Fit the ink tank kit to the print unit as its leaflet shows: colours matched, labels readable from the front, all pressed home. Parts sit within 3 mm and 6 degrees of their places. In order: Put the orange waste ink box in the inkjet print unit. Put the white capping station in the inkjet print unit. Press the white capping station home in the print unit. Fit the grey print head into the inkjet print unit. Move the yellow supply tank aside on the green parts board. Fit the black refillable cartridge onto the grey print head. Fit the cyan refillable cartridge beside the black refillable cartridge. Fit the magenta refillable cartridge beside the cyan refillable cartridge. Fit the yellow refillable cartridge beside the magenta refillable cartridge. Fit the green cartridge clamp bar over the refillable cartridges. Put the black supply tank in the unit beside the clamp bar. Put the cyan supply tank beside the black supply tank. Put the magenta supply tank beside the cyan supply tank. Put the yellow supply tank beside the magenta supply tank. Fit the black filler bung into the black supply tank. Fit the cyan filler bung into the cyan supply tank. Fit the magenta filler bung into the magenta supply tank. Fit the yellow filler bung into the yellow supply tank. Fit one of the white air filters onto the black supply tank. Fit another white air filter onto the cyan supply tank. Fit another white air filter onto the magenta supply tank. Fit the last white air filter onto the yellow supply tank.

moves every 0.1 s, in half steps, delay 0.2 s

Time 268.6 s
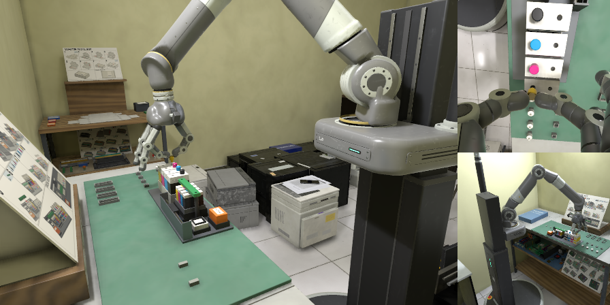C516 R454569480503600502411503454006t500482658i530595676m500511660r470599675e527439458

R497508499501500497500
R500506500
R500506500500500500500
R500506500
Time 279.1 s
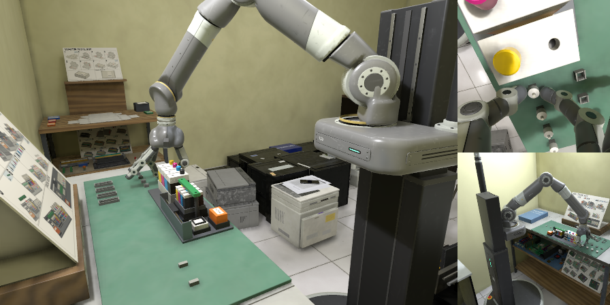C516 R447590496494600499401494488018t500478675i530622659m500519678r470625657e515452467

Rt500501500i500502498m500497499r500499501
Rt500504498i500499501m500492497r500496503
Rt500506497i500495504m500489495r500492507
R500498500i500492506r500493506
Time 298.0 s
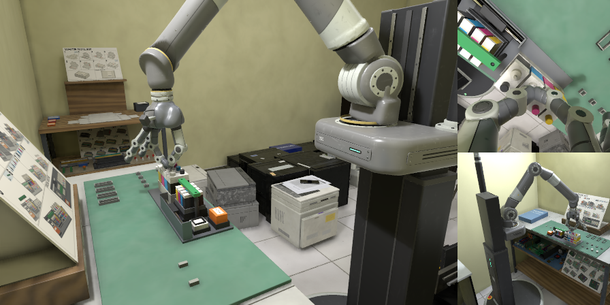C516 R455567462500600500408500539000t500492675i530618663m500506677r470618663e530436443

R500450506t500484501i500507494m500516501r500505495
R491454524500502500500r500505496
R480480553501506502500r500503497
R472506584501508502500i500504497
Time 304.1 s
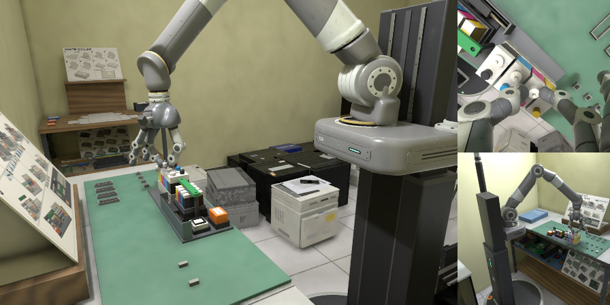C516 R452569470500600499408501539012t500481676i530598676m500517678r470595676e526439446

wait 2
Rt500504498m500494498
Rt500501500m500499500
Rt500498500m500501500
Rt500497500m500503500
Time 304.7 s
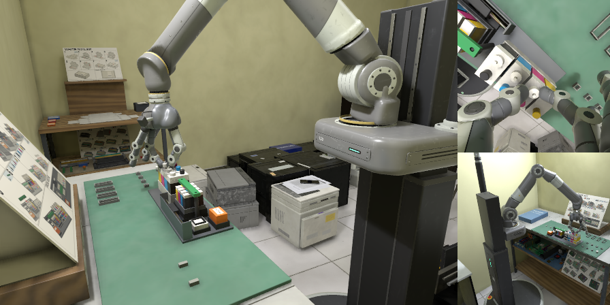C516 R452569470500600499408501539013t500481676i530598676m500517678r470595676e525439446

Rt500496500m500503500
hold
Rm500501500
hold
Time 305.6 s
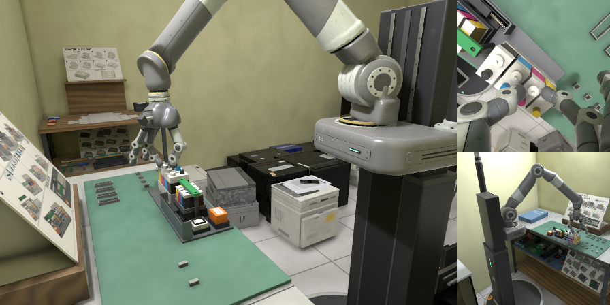C516 R452568470500600499408501539021t500477676i530598675m500521678r470595676e527438446

R500480500i500514490r500516489
R500488500i500512491r500513490
R500496500i500508493r500510492
Ri500505495
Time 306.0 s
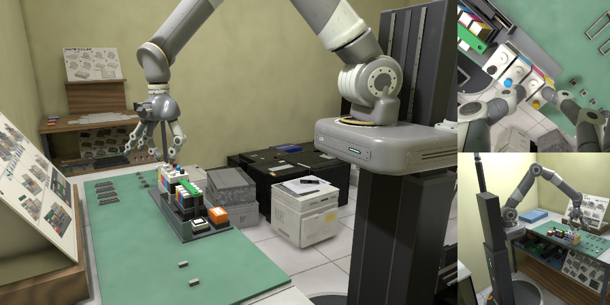C516 R452563470500600499408500539022t500476676i530616665m500522678r470614665e528437446

hold
hold
R500502500t500505500m500495500r500501499
R500504500
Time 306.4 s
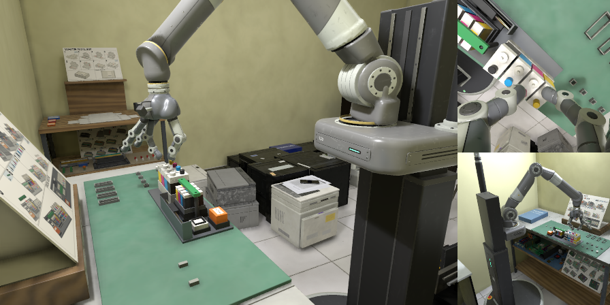C516 R452563470500600499408501539022t500476676i530624657m500522678r470624658e529437446

R500506500t500505500m500495500
R500506500t500505500m500495500
R500506500t500505500m500495500
R500506500502500499500t500505500m500495500
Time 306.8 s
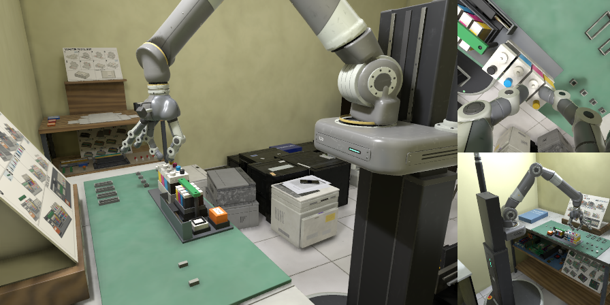C516 R452564470500600499408501539012t500481676i530624657m500517678r470625657e528437446

R500506500t500505500m500495500
R499506498501500502500t500505500m500495500
R500506500t500505500m500495500
R500504500t500503499i500500501m500494498r500499501
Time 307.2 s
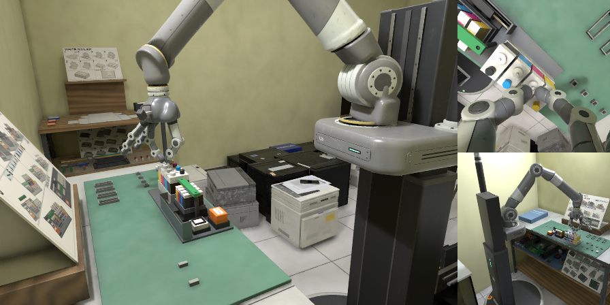C516 R452565470500600500408500539000t500487676i530624657m500510678r470625657e527438445

R500506500t500514494i500497503m500478489r500495504
R500508500t500510496i500493506m500484493r500493506
R500508500t500504499i500493506m500494498r500492506
R500508500t500504498i500492506m500494497r500492506
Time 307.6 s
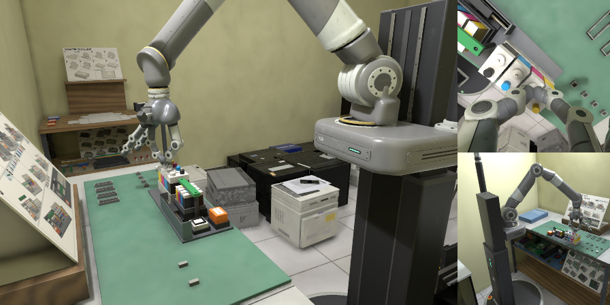C516 R451566470500600500408500539000t500490675i530623658m500506677r470622659e527438446

R500512500i500492506r500493505
R500514500i500496503m500494498r500497502
R502516499i500501500r500501500
R502518499i500503498r500503498
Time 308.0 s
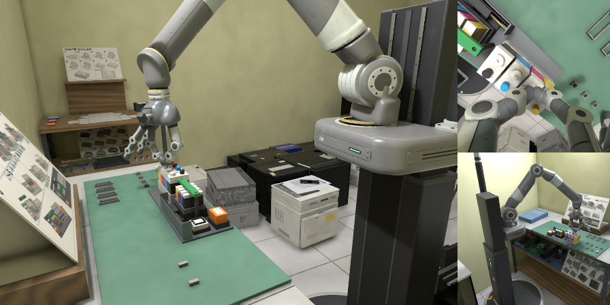C516 R451567470499600500408500539000t500490675i530613666m500506676r470612666e526438446

Ri500503498r500503498
Ri500504496r500502498
hold
hold
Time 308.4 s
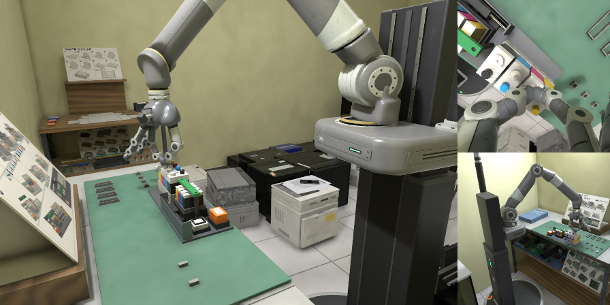C516 R451567470499600500408499539000t500490675i530616665m500505677r470616664e526439446

R503498501t500502500i500505496m500497499r500502499
R503480501t500495501i500509492m500506501r500504497
R499458504t500487501i500508493m500514501r500507495
R494446515t500485500i500508493m500516500r500506495
R485466543500504500500i500508493
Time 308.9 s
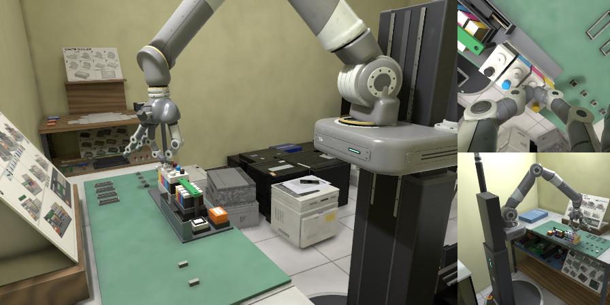C516 R452564470500600500408500539000t500488675i530618663m500509678r470619661e528438446

R473496575502508499500t500494500i500505496
R464518599501510502500i500502498
R460526611501510504500
R460532616501510504500
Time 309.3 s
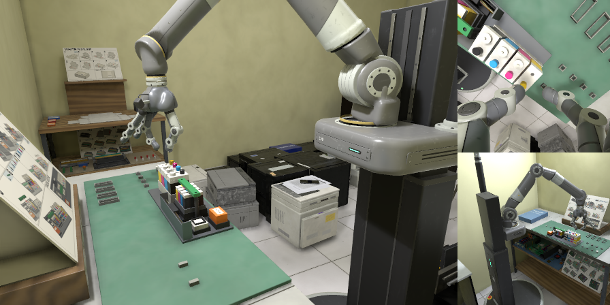C516 R446560485499600500410499544025t500475676i530624657m500523678r470624657e525440451

R460540616501510504500
R461550613501510504500
R464558605501510504500
R469564589504508505500
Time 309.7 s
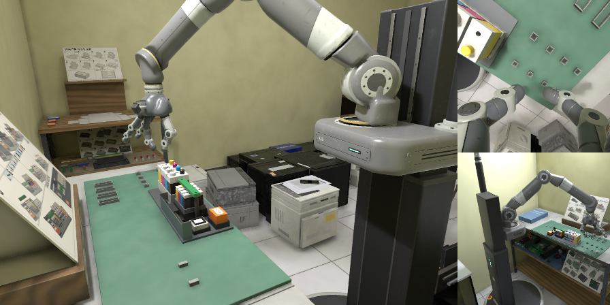C516 R438567508498600501413498549025t500475676i530625657m500523678r470624657e516450461

R475566568504506505500
R484554539
R493538517
R499520503
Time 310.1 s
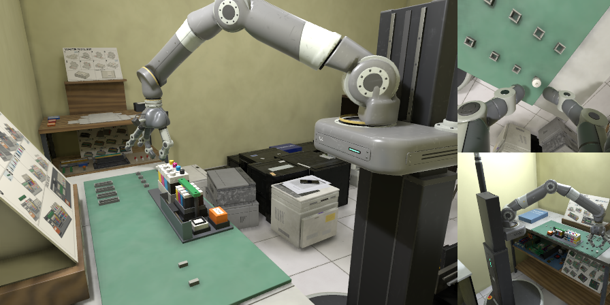C516 R432582526497600502416496554025t500475676i530625657m500523678r470624657e507468474

hold
hold
hold
R500510500
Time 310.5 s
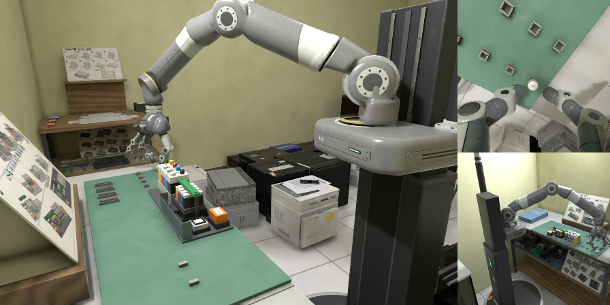C516 R432585526496600503416495554025t500475676i530625657m500523678r470624657e506469475

R501520497
R501524497
R500522500
R501516502
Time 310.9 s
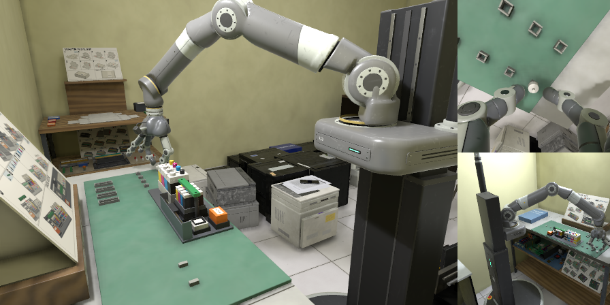C516 R432587526496600503416495554025t500475676i530625657m500523678r470624657e506470475

R500508500
hold
hold
R500500500
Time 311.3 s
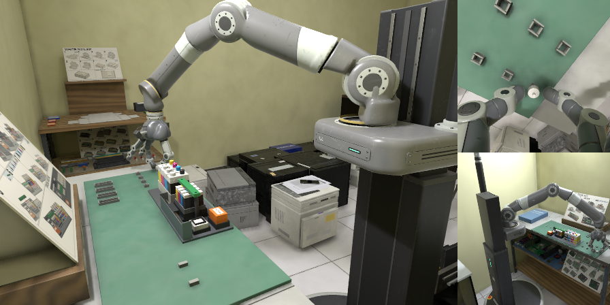C516 R432590526496600503416495554025t500475676i530625657m500523678r470624657e505472475

hold
Rt500504500m500497500
Rt500505500m500496500
hold
Rt500505500m500496500
Rt500505500m500496500
Rt500505500m500496500
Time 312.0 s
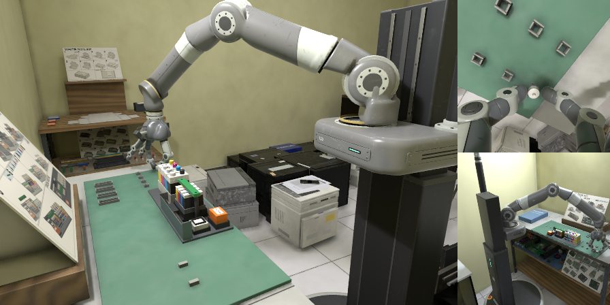C516 R432590526496600503416495554018t500479676i530625657m500520678r470624657e505472475

Rt500501499m500498499
Rt500503498i500496503m500494497r500497503
Rt500506497i500493506m500489496r500493506
Rt500507497i500492506r500493506
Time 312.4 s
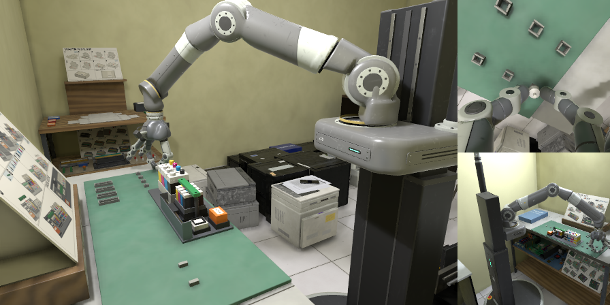C516 R432590526496600503416495554014t500481676i530625657m500519678r470624657e505472475

R500498500i500492506r500492506
R502484499i500492506r500492506
R501464497i500492505m500490496r500492506
R506436485i500492505r500492505
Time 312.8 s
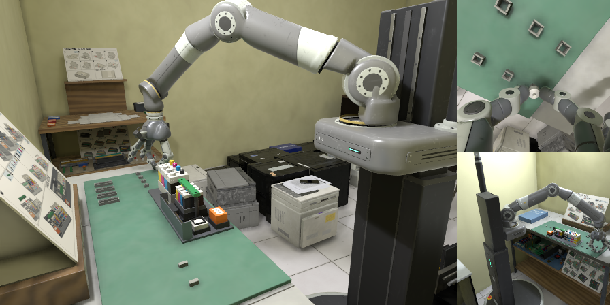C516 R432590526496600503416495554012t500482675i530616664m500517677r470617663e505472475

R510418469499498498500i500492505r500492505
R518414443499494498500i500492505r500493504
R526424417499490496500i500492505r500493504
R533440400498488494500i500492504r500494503
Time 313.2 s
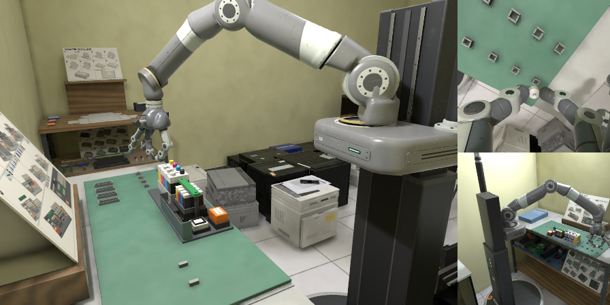C516 R433575521496600503416495553012t500482675i530605671m500517677r470606671e511459469

R535454393496488495500
R537472388496488495500r500496502
R537488386498488494500i500498501r500496502
R532506396498488494500
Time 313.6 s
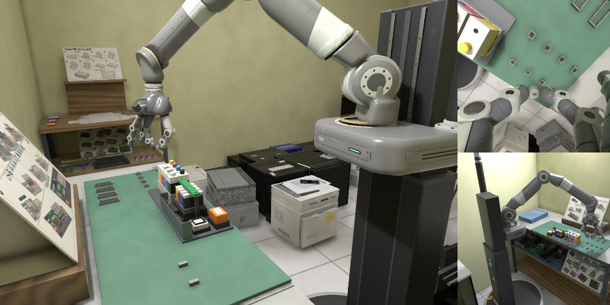C516 R441563500497600501411497546012t500482675i530596676m500517677r470599674e520445457

R526520417498490494500
R517528452
R507528478
R502518493
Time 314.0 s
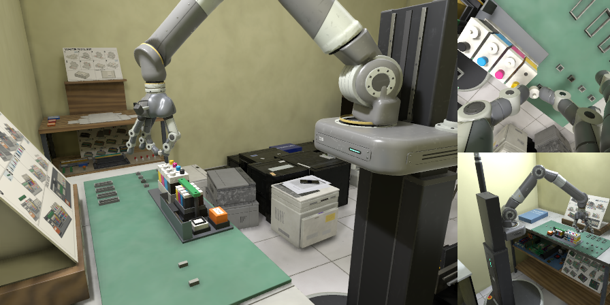C516 R447565479500600500408500539012t500482675i530595676m500517677r470596676e524441449

hold
R500500500
hold
hold
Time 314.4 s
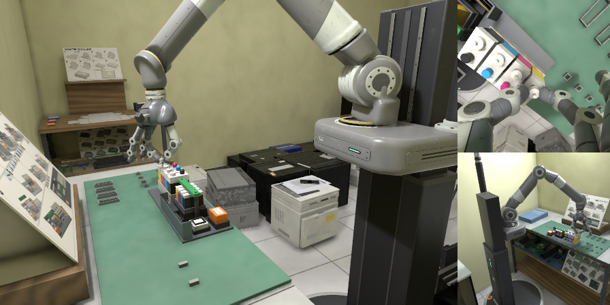C516 R448568478501600500408501539012t500482675i530595676m500517677r470596676e523442449

R501502497501500502500
R501504497499500504500
R501504497
R500504500
R500504500
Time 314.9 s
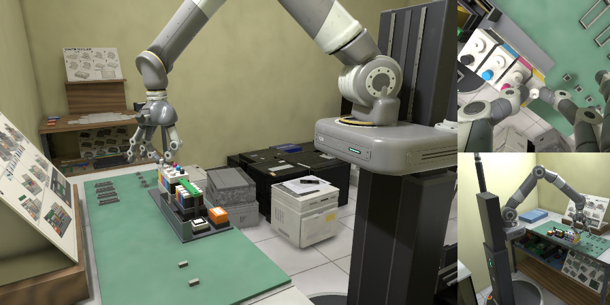C516 R448569477499600500408499539012t500482675i530595676m500517677r470596676e523441449

R500504500
hold
hold
hold
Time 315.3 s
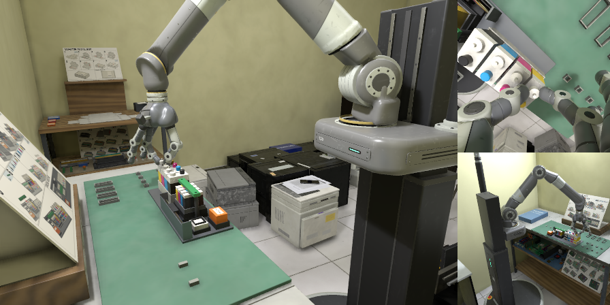C516 R448569477499600500408499539012t500482675i530595676m500517677r470596676e523441449

Rt500503499m500495498
Rt500500499m500499500
Rt500498500m500501500
Rt500497500m500503500
hold
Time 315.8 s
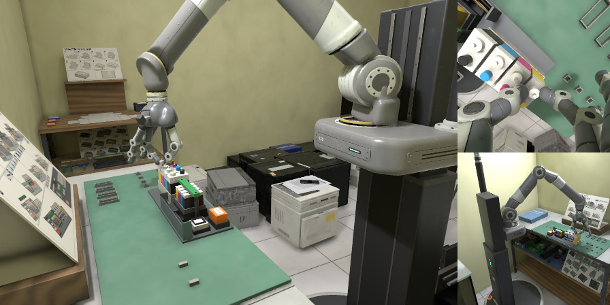C516 R448569477499600500408499539014t500481675i530595676m500518678r470596676e523441450

hold
R500496500t500498500i500512494r500512494
R502488499t500498500i500519489m500501500r500517490
R502480499i500522486r500520487
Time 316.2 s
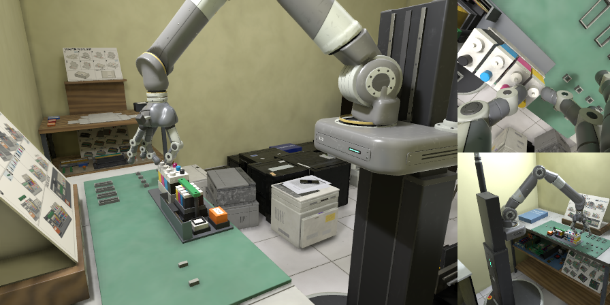C516 R448569477499600500408499539019t500478675i530595676m500521677r470596676e523441450

R500472500i500516489r500517488
R498474501t500499501i500511491r500512491
R500482500i500506495r500507494
R500490500i500503497
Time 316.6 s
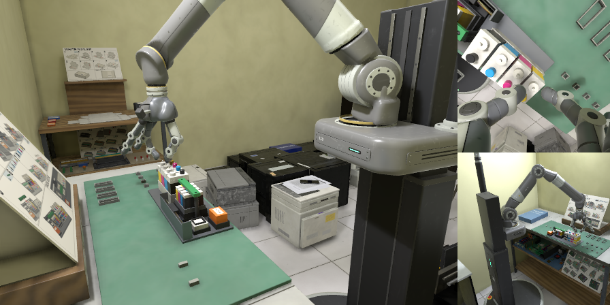C516 R448564477498600500408499539021t500477675i530620661m500521678r470619662e525440449

Ri500505496m500501501r500502498
Rr500504496
Ri500503497
hold
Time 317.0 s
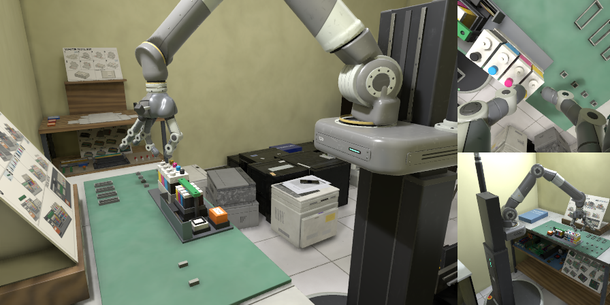C516 R448563477499600500408499539023t500476676i530624658m500522678r470622660e526439449

Rt500506500m500494500r500503497
R500502500
R500506500t500506500m500494500
R499506503t500506500m500494500r500503497
R499506503501500497500t500506500m500494500
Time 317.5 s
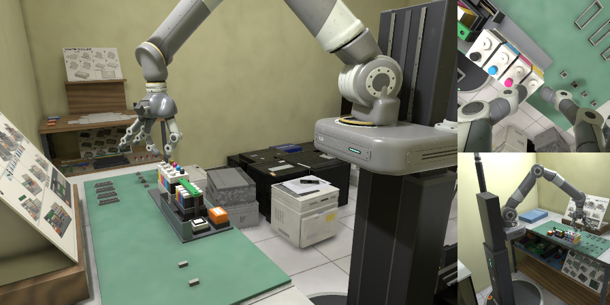C516 R448563477499600500408499539014t500480676i530625657m500518679r470622660e526439449

R500506500t500506500m500494500
R499506498t500506499m500494499
R500504500i500499501m500494498
R501504502t500514494i500495504m500479490r500501499
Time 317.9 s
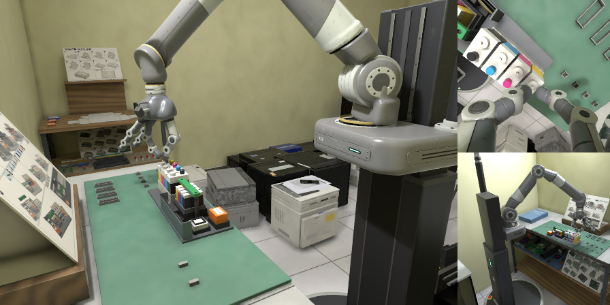C516 R448564477500600500408500539002t500486676i530625657m500512679r470621661e525440449

R501506502t500524487i500493506m500464478r500498502
R500508500t500520490i500492506m500470483r500490507
R500508500t500513493i500492506m500480489r500489508
R500506500t500506496i500492506m500489494
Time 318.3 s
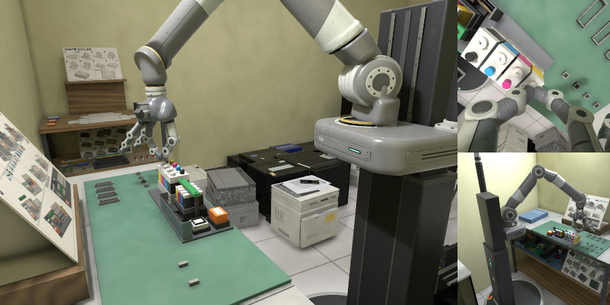C516 R448566478500600500408500539000t500490675i530620661m500507677r470618663e524441449

R500506500t500499499i500492505m500500499r500492505
R500510500t500501499i500492505m500497498r500495503
R500512500m500496499r500501499
R500512500t500502500i500502499r500505496
